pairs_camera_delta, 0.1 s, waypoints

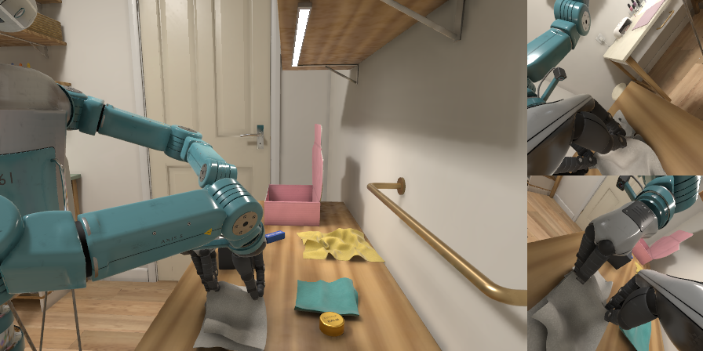R -17 214 590, 15 97 20, 12 -22 97, 0, tips 14 40 124, 21 51 126, 5 45 124. L -101 210 613, 14 98 13, 13 -15 98, 0, tips 14 -37 125, 21 -49 125, 5 -49 126. Base. Camera 378, 0 -98 -19

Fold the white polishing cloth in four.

R: position x=+0 y=+1 z=+0 grip=+1 thumb thumb_x=+2 thumb_y=+10 thumb_z=-3 index index_x=-1 index_y=-8 index_z=-3 middle middle_x=+0 middle_y=-1 middle_z=-1 | L: position x=+0 y=+0 z=+0 rotation rx=-0.1 ry=-0.6 rz=+0.1 thumb thumb_x=+1 thumb_y=-15 thumb_z=-5 index index_x=-1 index_y=+9 index_z=-3 middle middle_x=-1 middle_y=+4 middle_z=-2 | base forward=+0 left=+0 turn_left=+0.0
